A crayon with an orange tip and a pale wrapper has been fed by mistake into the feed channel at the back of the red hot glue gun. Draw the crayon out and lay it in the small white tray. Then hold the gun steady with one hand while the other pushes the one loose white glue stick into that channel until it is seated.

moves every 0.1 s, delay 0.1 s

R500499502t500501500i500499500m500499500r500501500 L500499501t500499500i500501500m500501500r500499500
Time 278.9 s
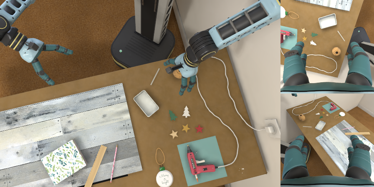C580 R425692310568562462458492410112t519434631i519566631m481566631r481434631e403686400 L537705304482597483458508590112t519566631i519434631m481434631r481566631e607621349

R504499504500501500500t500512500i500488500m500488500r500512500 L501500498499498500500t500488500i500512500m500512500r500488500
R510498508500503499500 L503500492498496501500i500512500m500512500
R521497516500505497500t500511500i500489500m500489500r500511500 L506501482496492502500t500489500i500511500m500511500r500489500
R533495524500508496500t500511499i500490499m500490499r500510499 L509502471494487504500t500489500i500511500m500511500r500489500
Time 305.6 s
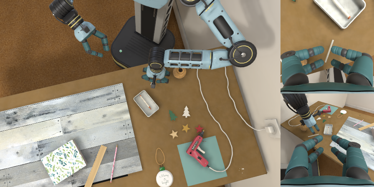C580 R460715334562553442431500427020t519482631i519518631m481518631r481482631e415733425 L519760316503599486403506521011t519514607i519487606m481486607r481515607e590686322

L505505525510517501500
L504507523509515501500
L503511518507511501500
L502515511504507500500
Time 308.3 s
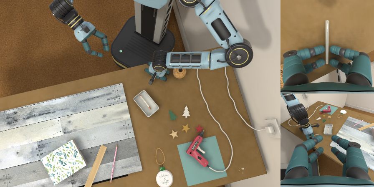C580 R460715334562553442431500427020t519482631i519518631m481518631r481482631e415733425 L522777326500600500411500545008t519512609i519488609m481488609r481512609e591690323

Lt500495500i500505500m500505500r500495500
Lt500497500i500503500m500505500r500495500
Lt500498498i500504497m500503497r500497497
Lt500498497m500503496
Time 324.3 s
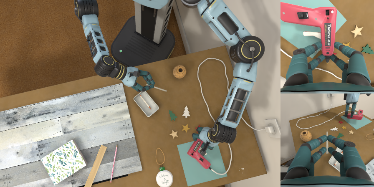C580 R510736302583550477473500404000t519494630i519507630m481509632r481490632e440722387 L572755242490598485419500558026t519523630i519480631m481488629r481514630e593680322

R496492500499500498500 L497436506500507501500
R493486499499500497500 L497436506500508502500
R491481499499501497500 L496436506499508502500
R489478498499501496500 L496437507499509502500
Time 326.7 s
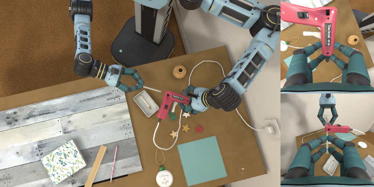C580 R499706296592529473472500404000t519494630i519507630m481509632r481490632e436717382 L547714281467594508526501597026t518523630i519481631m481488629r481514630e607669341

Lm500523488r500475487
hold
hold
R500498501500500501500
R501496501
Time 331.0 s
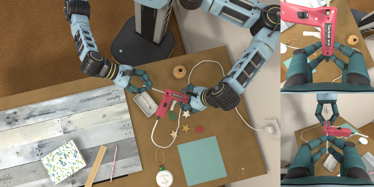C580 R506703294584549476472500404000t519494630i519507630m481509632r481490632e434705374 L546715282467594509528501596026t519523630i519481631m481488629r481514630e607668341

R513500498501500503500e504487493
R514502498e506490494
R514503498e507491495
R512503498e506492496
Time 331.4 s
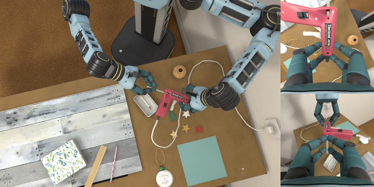C580 R511703293582553477472500404000t519494630i519507630m481509632r481490632e435700371 L546715282467594509528501596026t519523630i519481631m481488629r481514630e607669341

R510502498e504492496 L499498502500501501500
R508501500e502493497
R506501500e501494497
R505501500e502495498
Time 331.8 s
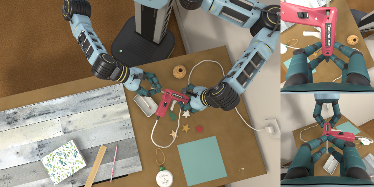C580 R515704292581553477472500404000t519494630i519507630m481509632r481490632e436697370 L546715282467594509528501596026t519523630i519481631m481488629r481514630e607669341

R505501500
R506501500 Lm500521490r500476489
R506501501
R506501500
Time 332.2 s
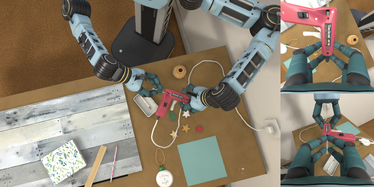C580 R516705291581553477472500404000t519494630i519507630m481509632r481490632e437696370 L546715282467594509528501596026t519523630i519481631m481488629r481514630e607669341

R505501500
R505501500
hold
hold
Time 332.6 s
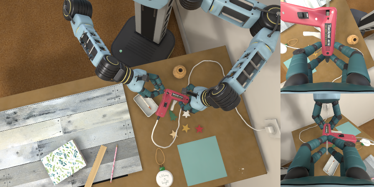C580 R517705291581553477472500404000t519494630i519507630m481508631r481490632e438696369 L546715282467594509528501596026t519523630i519481631m481488629r481514630e607669341

hold
R502500502 L498498502
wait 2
Ri500498499m500495498r500506498
Rt500498501i500501500m500499499r500502499
Rt500494501i500505501m500504500r500497500
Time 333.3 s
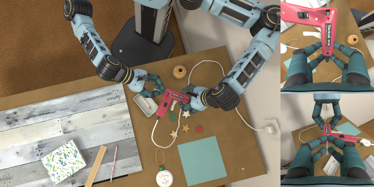C580 R518705291581553476472500404000t519494630i519507630m481509631r481490631e438696369 L547715282467594509528501596026t519523630i519481631m481488630r481514630e607669341

Rt500493501i500507501m500505500r500496500
Rt500494500m500505499r500496499
Ri500503500m500503500r500497500
Rm500501500
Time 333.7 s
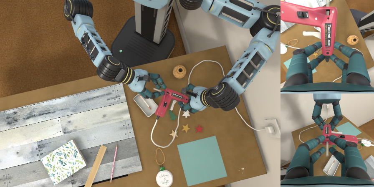C580 R519705291581553477472500404009t519487631i519513631m481513631r481487631e439696369 L546715282467594509529501596026t519523630i519481631m481488630r481514630e607669341

hold
R497499502
R493498504
R487496506
R481495508
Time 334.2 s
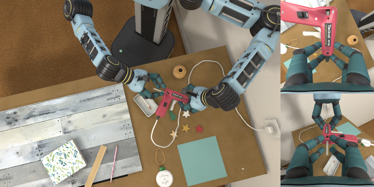C580 R518705291581553476472500404012t519486631i519514631m481514631r481486631e438696369 L546715282466594509529501596026t519523630i519481631m481488630r481514630e607669341

R479495508
R482495508
R487496506
hold
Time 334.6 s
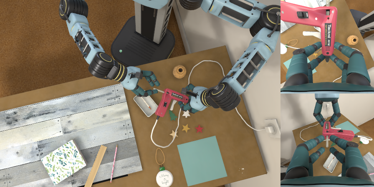C580 R511704293581553476472500404012t519486631i519514631m481514631r481486631e433698371 L546715282466594509529501596026t519523630i519481631m481488630r481514630e607669341

hold
hold
R495500505t500494500i500507500m500506500r500494500 L501497498500497500500
R490501508500502500500t500486500i500514500m500514500r500486500 L502495495500493499500
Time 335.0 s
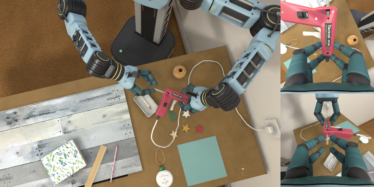C580 R510703293581553476472500404012t519486631i519514631m481514631r481486631e431698371 L546715282466594509528501596026t519523630i519481631m481488630r481514630e607669341

R480503513500504500500 L503492489500488498500
R473505518500506500500i500509500 L504490484500483498500
R467506521500507500500 L506488480501479498500
R465506523500507500500 L507488478501477498500
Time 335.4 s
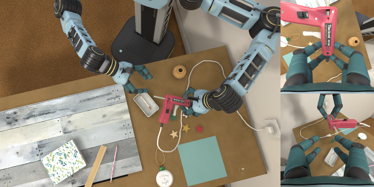C580 R503705297580553472467500406038t519472631i519527631m481527631r481473631e426702375 L547712278467594505514500599026t519523630i519481631m481488630r481514630e607669340

R464507523500507500500 L507488477501477497500
R464507523500507500500 L507487476501477497500i500535478m500520491r500477489
R464507523500507500500e470512529 L506487477501477497500
R463507523500507500500 L507487477501476497500
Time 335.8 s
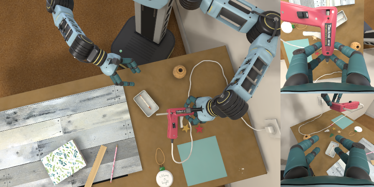C580 R490707304577553465459499409040t519472631i519528631m481528631r481472631e415708384 L550709269470596499486497599026t519523630i519481631m481488630r481514630e605669336

R464507523500507500500 L507487477500476497500
R465507522501507500500 L506487477500476497500
R471506519501506500500 L506487477500477497500
R477504515500504500500 L507487477501477497500
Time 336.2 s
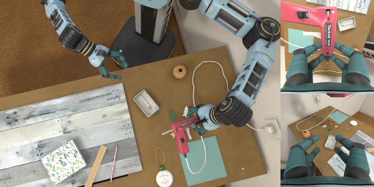C580 R478710312574553458451500413040t519472631i519528631m481528631r481472631e405712395 L553705261475597493459496591026t519523630i519481631m481488630r481514630e601670331

R487502509500502500500 L507487477501477497500
L506488477500476496500
R498500502 L506489477500477496500
L506491478500477497500
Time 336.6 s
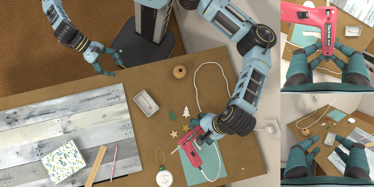C580 R474711314572553456448500415040t519472631i519528631m481528631r481472631e401713400 L555701252482598489435497576026t519523630i519481631m481488630r481514630e597671325

L505499479500477497500
L505508480500477498500
L505517481500477498500
L505523482500477498500
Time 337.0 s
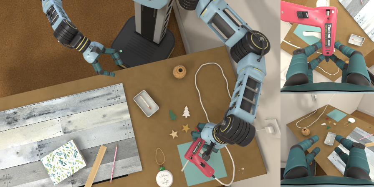C580 R473711314572553456448500415040t519472631i519528631m481528631r481472631e401713400 L558702244488598486417497555026t519523630i519481630m481488630r481514630e591671320

L505526483500477498500e490503491
L504528483500477499500e490504492
L504532485500478499500e489505491
L503538487500480499500e490508493
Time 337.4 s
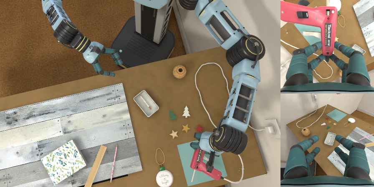C580 R474711314572553456448500415040t519472631i519528631m481528631r481472631e401713400 L560711237493599485405498530026t519523630i519481630m481488630r481514630e588673317

L503546490500482499500
L502554492500485499500
L502560494500486499500
L501562495499487499500
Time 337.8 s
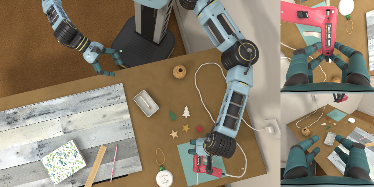C580 R473711314572553456448500415040t519472631i519528631m481528631r481472631e401713400 L561728233497599486400498509026t519523630i519481630m481488630r481514630e584676315

L501562496499487499500
L501561496499488499500
L501556497500490499500
L501548498499493499500
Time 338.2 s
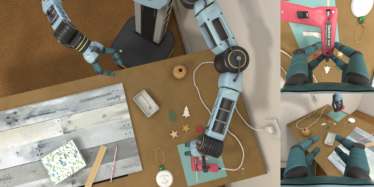C580 R474711314572553456448500415040t519472631i519528631m481528631r481472631e401713400 L561750231500599487400499494026t519523630i519481630m481488630r481514630e580683313

L501534500499496499500
L500520501
L500509502499499500500
hold
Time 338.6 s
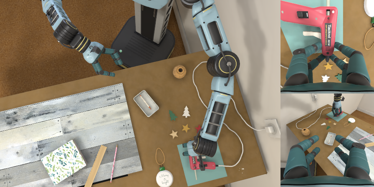C580 R473711314572553456448500414040t519472631i519528631m481528631r481472631e401713400 L562761230501599487401500489026t519523630i519481630m481488630r481514630e574688311

hold
hold
L500498501499500499500
hold
hold
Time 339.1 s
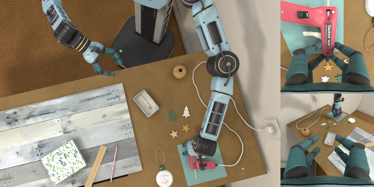C580 R473711314572553456448500414040t519472631i519528631m481528631r481472631e401713400 L562762230501599486401500488026t519523630i519481630m481488630r481514630e574688312

hold
L499500502
L499502502
L499506502
L499508501
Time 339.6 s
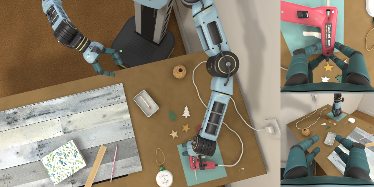C580 R473711314572553456448500414040t519472631i519528631m481528631r481472631e401713400 L562763230502599486401500488026t519523630i519481630m481488630r481514630e574688312

L500510501
L500510501
L499509501
L499507502t500484495i500528485m500516494r500483493
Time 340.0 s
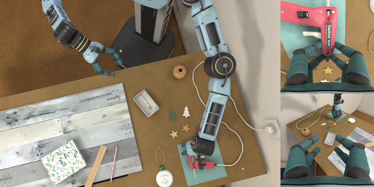C580 R473711314572553456448500414040t519472631i519528631m481528631r481472631e401713400 L562766230502599486401500488026t519523630i519481630m481488630r481514630e572690311

Lt500495498i500510496m500505498r500494498
L500500502500500500500t500501500i500499500m500499500r500501500
Lt500503500i500497500m500497500r500503500
Lt500504500i500495500m500495500r500505500
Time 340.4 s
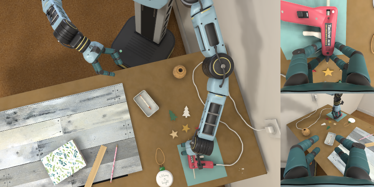C580 R473711314572553456448500414040t519472631i519528631m481528631r481472631e401713400 L561768230502599486401500488028t519524630i519480631m481486630r481515631e571691311

Lt500510501i500489500m500482500r500517500
Lt500510501i500491500m500482500r500516500
Lt500504501m500488500r500511500
Lt500498500m500496500r500504500
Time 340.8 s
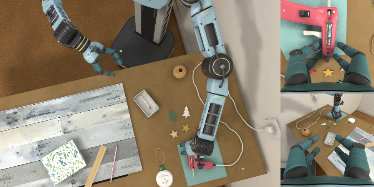C580 R474711314572553456448500414040t519472631i519528631m481528631r481472631e401713400 L561768230502599487401500488046t519533631i519471631m481473631r481527631e570691311

hold
hold
hold
L499494502
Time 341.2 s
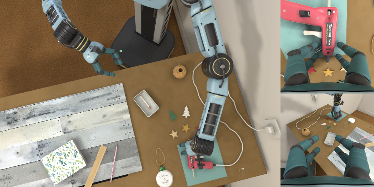C580 R473711314572553456448500414040t519472631i519528631m481528631r481472631e401713400 L561768230502599486401500488047t519531631i519469631m481469631r481531631e570691311

L499487502
L499477502499500500500
L500469503497500499500
L500465506492500499500
